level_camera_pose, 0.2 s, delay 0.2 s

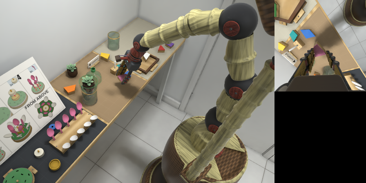R 8 855 831, -27 95 13, 34 23 -91, 45. Camera 950, 8 76 65, 99 -10 0
R502714458473595513534523409045

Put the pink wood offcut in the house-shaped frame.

R512712483476594523532530410037
